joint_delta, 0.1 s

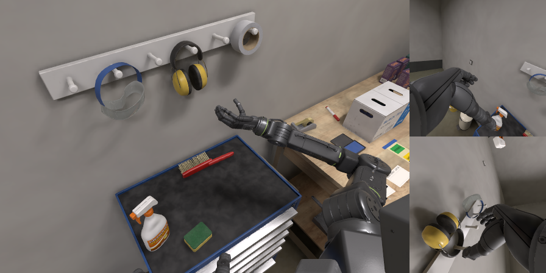R joints -50 49 60 121 35 7 -73, 406 -555 439, 67 -60 44, 68 73 -3, 65, tips 13 0 105, 17 78 105, 3 78 105, -11 79 102, -23 79 90. L joints 156 46 -91 120 -80 72 -52, 366 43 665, 35 -73 -59, -91 -42 -2, 81, tips 13 10 103, 18 -89 104, 3 -90 105, -11 -90 102, -24 -88 86. Torso joints 945. Camera 310 134 977, 18 -69 -70, -97 -22 -3

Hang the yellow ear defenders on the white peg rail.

done
